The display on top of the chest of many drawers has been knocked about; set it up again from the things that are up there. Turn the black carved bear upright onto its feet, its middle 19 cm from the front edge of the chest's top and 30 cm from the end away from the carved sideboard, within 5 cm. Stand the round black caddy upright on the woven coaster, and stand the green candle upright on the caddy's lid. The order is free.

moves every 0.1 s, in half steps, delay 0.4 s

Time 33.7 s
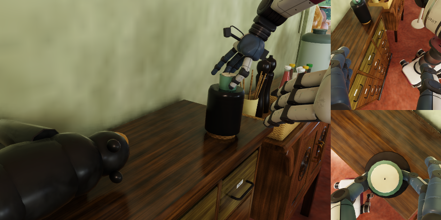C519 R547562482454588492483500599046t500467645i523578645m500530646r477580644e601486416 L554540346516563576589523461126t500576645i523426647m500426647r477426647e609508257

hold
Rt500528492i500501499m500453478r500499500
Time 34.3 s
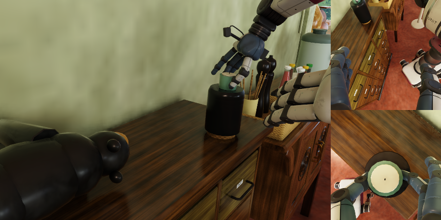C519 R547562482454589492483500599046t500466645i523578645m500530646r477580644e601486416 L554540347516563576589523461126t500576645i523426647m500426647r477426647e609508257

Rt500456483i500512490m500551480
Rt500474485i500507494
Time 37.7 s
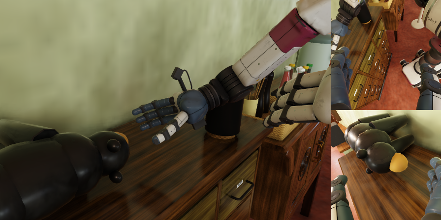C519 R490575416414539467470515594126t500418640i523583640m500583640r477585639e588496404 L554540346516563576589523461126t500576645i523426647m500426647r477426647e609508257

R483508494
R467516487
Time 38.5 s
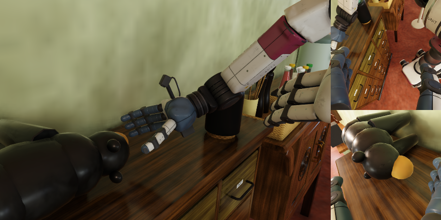C519 R482579412415539466469515594126t500411636i523587638m500588638r477588637e583500404 L554540346516563576589523461126t500576645i523426647m500426647r477426647e609508257

R487506494t500501500i500498501m500498501r500498501
R496502498t500499499
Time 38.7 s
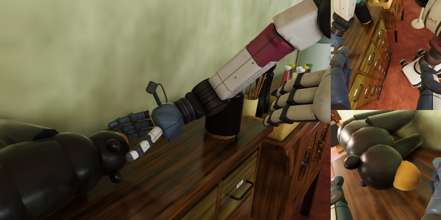C519 R475582410415539466469515594126t500413638i523587638m500588638r477588638e578504404 L554540347516563576589523461126t500576645i523426647m500426647r477426647e609508257

hold
Rt500503502i500496503m500495503r500496503
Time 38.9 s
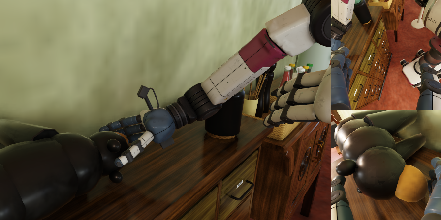C519 R471584408415539465469515594126t500414639i523585640m500585640r477585640e575507404 L554540347516563576589523461126t500576645i523426647m500426647r477426647e610508256

Rt500509506i500488506m500488506r500489507
Rt500510505i500487505m500488505r500488505
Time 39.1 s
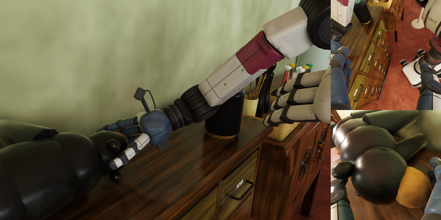C519 R470585407415539466469515594126t500417640i523583641m500584641r477584640e574508404 L554540346516563576589523461126t500576645i523426647m500426647r477426647e609508257

R500500500t500511504i500488503m500502499r500487504
Rt500509502i500489501r500489501
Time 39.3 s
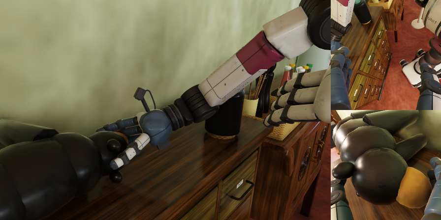C519 R470584407415539466469515594126t500415639i523584641m500584641r477584640e574508404 L554540347516563576589523461126t500576645i523426647m500426647r477426647e609508256

Ri500487500r500487500
Rt500503500i500488500r500489500
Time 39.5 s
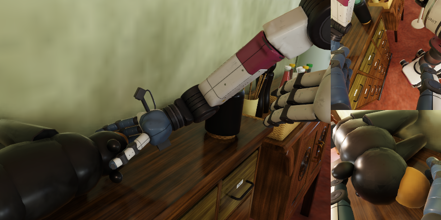C519 R470585408414539466469515594126t500420642i523577645m500579644r477578645e574508404 L554540347516563576589523461126t500576645i523426647m500426647r477426647e609508256

Rt500505500i500488500r500503500
Rt500497500i500488500
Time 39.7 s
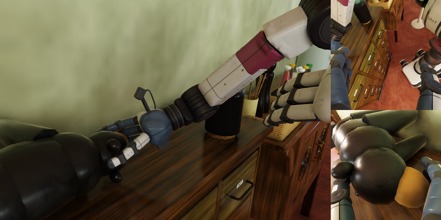C519 R470585408414539466469515594126t500427645i523569647m500579643r477570647e574508404 L554540347516563576589523461126t500576645i523426647m500426647r477426647e609508256

Rt500499500i500501500m500499500r500496500
Rt500514504i500497501m500492504r500482502
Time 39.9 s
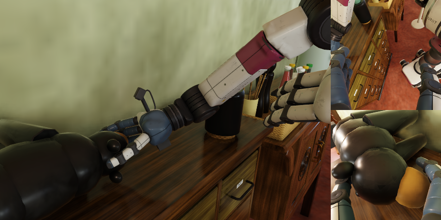C519 R470585408414539466469515594126t500430645i523560647m500582642r477563646e574508404 L554540346517563576589523461126t500576645i523426647m500426647r477426647e609508256

Rt500531505i500490501m500485506r500479502
Rt500540503i500483500m500481507r500479502
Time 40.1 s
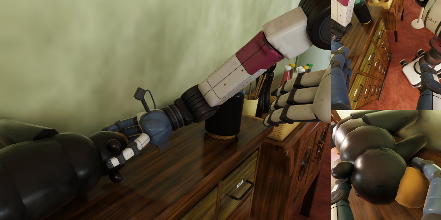C519 R470585407415539466469515594126t500430645i523553647m500582642r477565646e574508404 L554540347517563576589523461126t500576645i523426647m500426647r477426647e609508256

hold
Rt500540500m500482506r500478501
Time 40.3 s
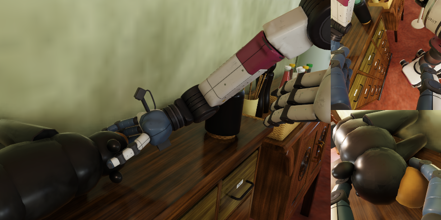C519 R470585408414539466469515594126t500429645i523552647m500582642r477563646e574508404 L554540347516563576589523461126t500576645i523426647m500426647r477426647e609508256

Rt500540500m500483506
Rm500484506
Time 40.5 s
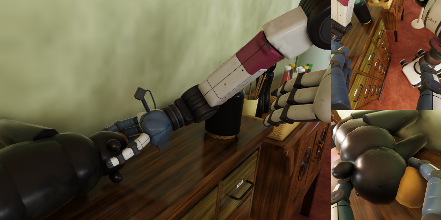C519 R470585407415539465469516594126t500432646i523546648m500577644r477558646e574508404 L554540347516563576589523461126t500576645i523426647m500426647r477426647e609508256

hold
hold
R507488491497504495500
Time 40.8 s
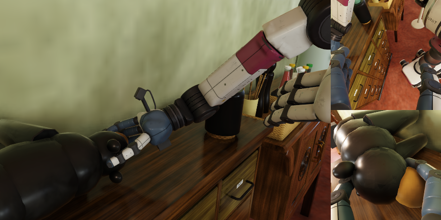C519 R470584407415539465469516594125t500433646i523542647m500576644r477557646e574508405 L554540347516563576589523461126t500576645i523426647m500426647r477426647e609508256

R513476483494508490500
R519462473489512486500
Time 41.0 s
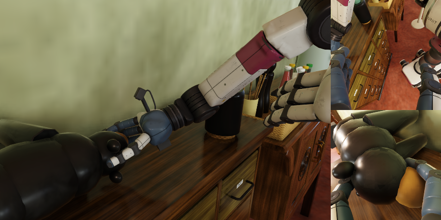C519 R470585407415539465469516594125t500433645i523542647m500576644r477556646e574508404 L554540346516563576589523461126t500576645i523426647m500426647r477426647e609508256

R524454470485516483500
R525452471481518483500
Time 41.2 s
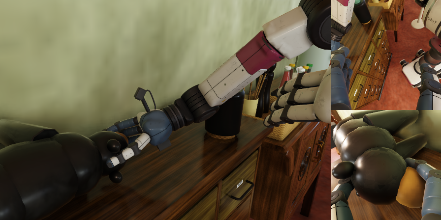C519 R470585407415539466469516594126t500433645i523542647m500576644r477556646e574508404 L554540347516563576589523461126t500576645i523426647m500426647r477426647e609508256

R527446475478518483500m500486505
R526446473475518482500
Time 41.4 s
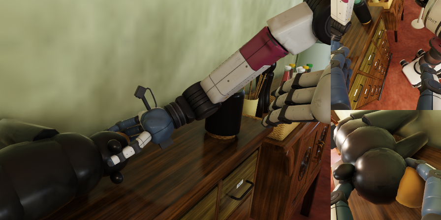C519 R472583405416542467473519594124t500434646i523542647m500576644r477556646e576506404 L554540347517563576589523461126t500576645i523426647m500426647r477426647e609508257

R525450471475518482500
R522454471475518485500
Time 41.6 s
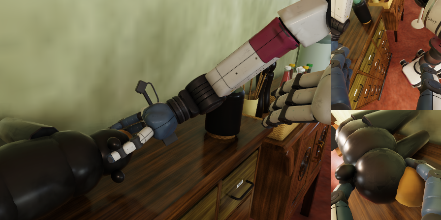C519 R474579402416546470479524595123t500435646i523541647m500575644r477556646e580502402 L554540346517563576589523461126t500576645i523426647m500426647r477426647e609508257

R520454472475518485500
R522456471475518485500
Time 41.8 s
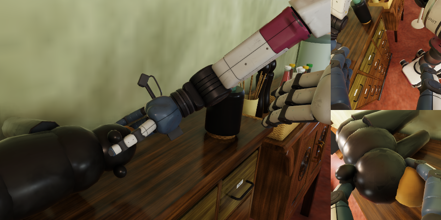C519 R476574399417549472486530594123t500435646i523542647m500576644r477556646e585498402 L554540347517563576589523461126t500576645i523426647m500426647r477426647e609508257

R522456471475518485500
R521458469476518486500
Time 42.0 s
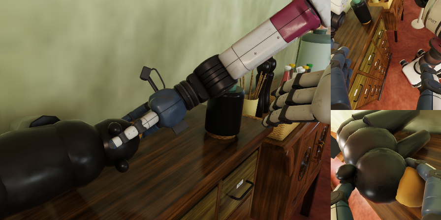C519 R478570396418552474494536593123t500435646i523542647m500576644r477556646e589495405 L554540346517563576589523461126t500576645i523426647m500426647r477426647e609508257

R519458470474518487500
R519460473474518487500i500492500m500487505r500479502
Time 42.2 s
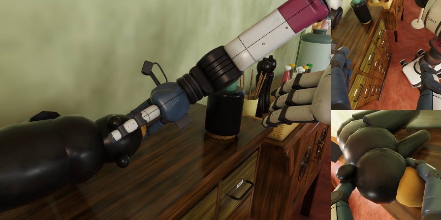C519 R479567393419555477502542591123t500436646i523542647m500576644r477556646e593492408 L554540346517563576589523461126t500576645i523426647m500426647r477426647e609508257

R520462479474516487500
R520464483474514487500
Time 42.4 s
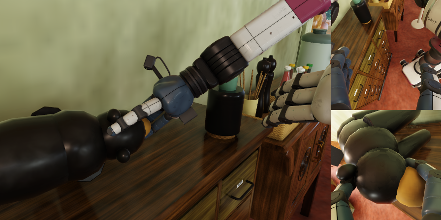C519 R481563389421557479510547588122t500436646i523542647m500576644r477556646e594490415 L554540346517563576589523461126t500576645i523426647m500426647r477426647e609508257

R521466488472514488500
R520466491473514490500
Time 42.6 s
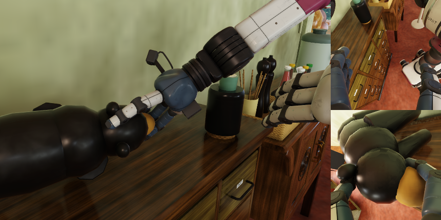C519 R482560386422559480518552584122t500436646i523542647m500576644r477556646e595489421 L554540346517563576589523461126t500576645i523426647m500426647r477426647e609508256

R521468492473514490500
R522470494473514490500
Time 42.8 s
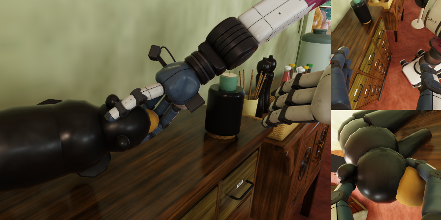C519 R484557384423561481526556579122t500436646i523543647m500576644r477556646e595489425 L554540346517563576589523461126t500576645i523426647m500426647r477426647e609508256

R523472496474516492500i500491500m500488505r500478502
R523476496474516492500
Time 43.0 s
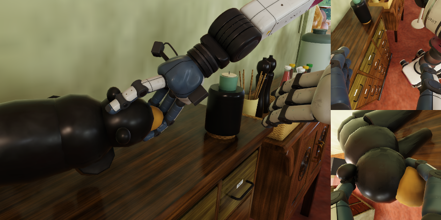C519 R485554383425563480532561572122t500436646i523543647m500576644r477557646e595489428 L554540347517563576589523461126t500576645i523426647m500426647r477426647e609508256

R525480495474516492500
R525482495474516492500
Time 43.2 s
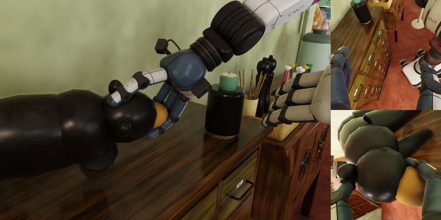C519 R487551382426564480538565566122t500436646i523543647m500576644r477557646e596488430 L554540346517563576589523461126t500576645i523426647m500426647r477426647e609508256

R526484496475516494500
R527486503475514494500t500536501m500488505
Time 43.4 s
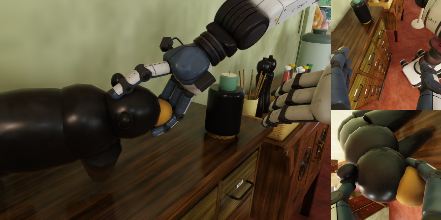C519 R488549382426564479543569558123t500436646i523543647m500576644r477557646e598488431 L554540347517563576589523461126t500576645i523426647m500426647r477426647e609508256

R527488507475512494500
R526492520475510494500
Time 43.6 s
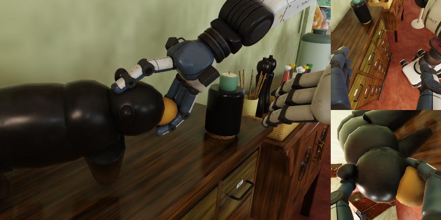C519 R490548381426564478548573549123t500436646i523543647m500577644r477557646e600487431 L554540347517563576589523461126t500576645i523426647m500426647r477426647e609508256

R522496533473506493500
R516500546473500493500m500489504
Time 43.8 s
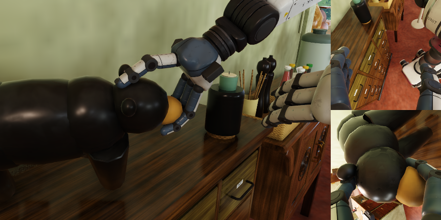C519 R492546381426563478552576540123t500436646i523543647m500577644r477556646e602486430 L554540347517563576589523461126t500576645i523426647m500426647r477426647e609508257

R512504556473496493500
R507510556475496494500
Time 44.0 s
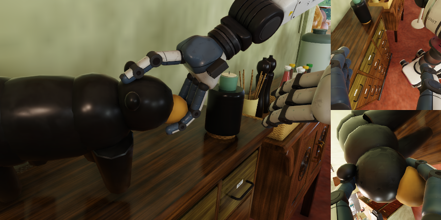C519 R494546382425562476554578530123t500436646i523543647m500577644r477556646e605485431 L554540347517563576589523461126t500576645i523426647m500426647r477426647e609508257

R504512551479494492500
R500514544483492491500
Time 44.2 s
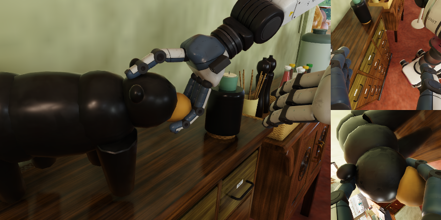C519 R496545386425559471555580521123t500436646i523543647m500577644r477556646e607484435 L554540346517563576589523461126t500576645i523426647m500426647r477426647e609508257

R497516541483492491500
R493518539485492490500m500491504
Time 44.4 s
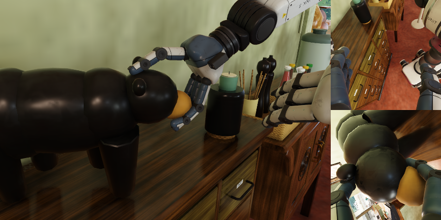C519 R496546392425556465555582514123t500436646i523543647m500576644r477556646e607486444 L554540347517563576589523461126t500576645i523426647m500426647r477426647e609508256

R487520538486492488500
R485520534488492488500
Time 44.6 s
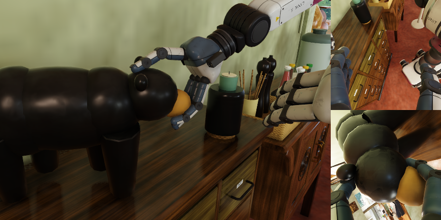C519 R496547397426553460555583508123t500436646i523543647m500576644r477556646e606489454 L554540347516563576589523461126t500576645i523426647m500426647r477426647e609508256

R486520527491492489500
R488516512497492490500
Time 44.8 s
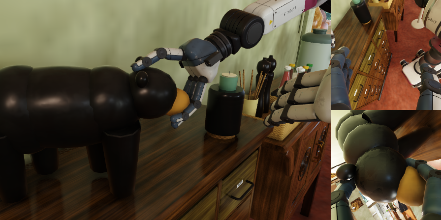C519 R496548402426550455555583503123t500436646i523543647m500576644r477556646e605494463 L554540347516563576589523461126t500576645i523426647m500426647r477426647e609508256

Rm500491504
hold
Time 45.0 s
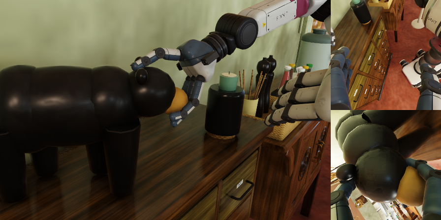C519 R495549407427548451556583498124t500436646i523543647m500577644r477556646e604500472 L555540347516563576589523461126t500576645i523426647m500426647r477426647e609508256

hold
R498502497502496496500
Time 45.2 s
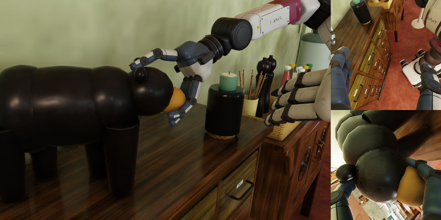C519 R494550410428547449557582495124t500436646i523543647m500577644r477556646e603506478 L555540347516563576589523461126t500576645i523426647m500426647r477426647e609508256

R497502499499498498500t500527503i500494500m500493503r500483502
R498500497502498499500t500509502i500498500m500498501r500494501
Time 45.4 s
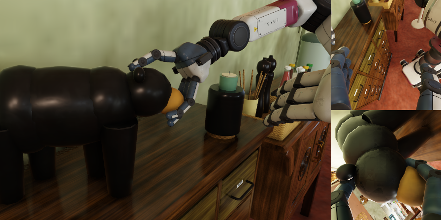C519 R493550410428546448557582494124t500436646i523543647m500577644r477556646e602508480 L554540347516563576589523461126t500576645i523426647m500426647r477426647e609508256

Rt500499500i500501500m500501500r500500501
Rt500497500i500501500m500501499r500501501
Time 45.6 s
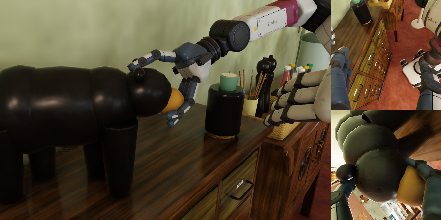C519 R493550410428546448556582494124t500436646i523543647m500578644r477556646e602508480 L554540347516563576589523461126t500576645i523426647m500426647r477426647e609508256

Rt500496500i500502501m500502499r500501501
Rt500496500i500503500m500502498r500501500
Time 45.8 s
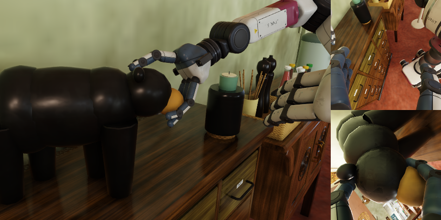C519 R493551411427544448556582491125t500436646i523544647m500578643r477557646e603508480 L554540347516563576589523461126t500576645i523426647m500426647r477426647e609508256

Rt500492499i500520499m500512491r500513500
Rt500485495i500535494m500522485r500522495
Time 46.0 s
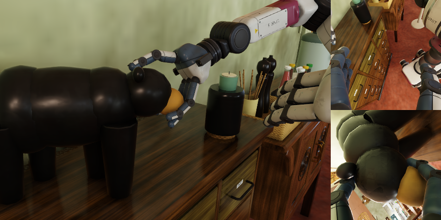C519 R493550410427544448556583492126t500434646i523545647m500581642r477560646e603508480 L554540347516563576589523461126t500576645i523426647m500426647r477426647e609508256

Ri500536490m500521485r500520494
Rt500491496i500525491m500511493
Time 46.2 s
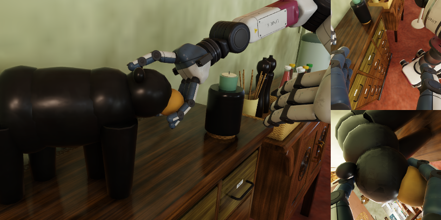C519 R493551410427545448556583493126t500432646i523548648m500583641r477563646e603508480 L554540347516563576589523461126t500576645i523426647m500426647r477426647e609508256

Ri500505497m500499500r500501499
Ri500496502m500494504r500496502
